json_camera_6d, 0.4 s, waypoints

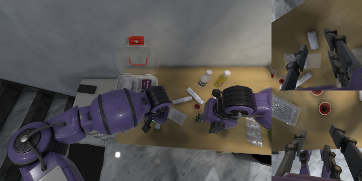R 311 144 583, 10 47 88, 93 26 -25, 49. L 95 142 625, 11 46 88, -93 -25 25, 46. Camera 723, -11 -47 -88
{"right": {"position": [0.311, 0.144, 0.583], "rotation": [0.348, -0.844, 0.407, 0.932, 0.263, -0.250], "gripper": 0.049}, "left": {"position": [0.095, 0.142, 0.625], "rotation": [-0.340, 0.848, -0.406, -0.934, -0.254, 0.253], "gripper": 0.046}}

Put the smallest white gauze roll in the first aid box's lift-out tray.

{"right": {"position": [0.362, 0.142, 0.568], "rotation": [0.349, -0.843, 0.410, 0.931, 0.261, -0.255], "gripper": 0.049}, "left": {"position": [0.109, 0.149, 0.633], "rotation": [-0.340, 0.849, -0.404, -0.933, -0.251, 0.257], "gripper": 0.046}}
